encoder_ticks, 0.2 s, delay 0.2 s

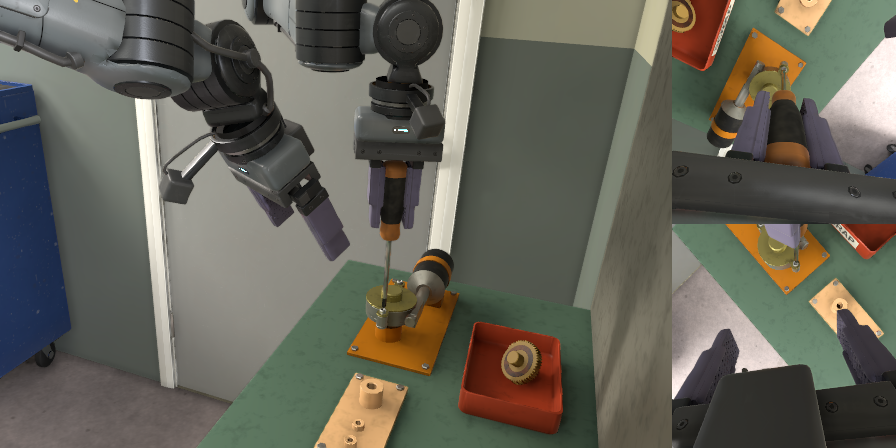R joints -2 46 -53 115 -23 -39 31, 272 -92 202, 26 44 -86, 86 -51 0, 94. L joints 6 -6 -52 82 70 -91 94, 348 -15 202, 1 0 -100, -93 -38 -1, 28. Torso joints 773. Base. Camera 505 -634 461, -32 86 -40, 93 36 5
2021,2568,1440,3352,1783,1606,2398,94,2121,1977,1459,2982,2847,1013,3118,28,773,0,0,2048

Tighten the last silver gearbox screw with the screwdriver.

2021,2568,1440,3352,1783,1606,2398,94,2113,1973,1470,2979,2840,1025,3111,0,773,0,0,2048
